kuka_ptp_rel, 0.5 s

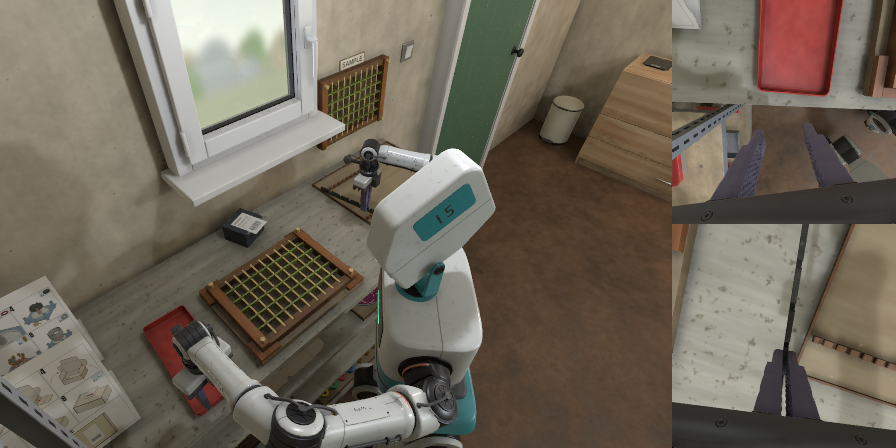R joints 80 125 -74 113 -81 95 19, 182 -581 122, 0 1 -100, -50 -87 -1, 5. L joints 121 26 -124 78 -59 79 10, 540 187 148, 1 0 -100, -50 -86 0, 50. Torso joints 314. Base. Camera 235 587 1147, 3 -72 -69, -100 -7 2

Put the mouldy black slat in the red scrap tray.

R: PTP_REL {A1 0.01, A2 0.12, A3 0.07, A4 -0.10, A5 0.07, A6 0.06, A7 -0.20}
R: GRIP(0.0)
L: PTP_REL {A1 0.10, A2 0.00, A3 0.02, A4 0.12, A5 0.00, A6 0.02, A7 0.10}
SET_base({forward 15.6, left 1.1, turn_left 8.87})
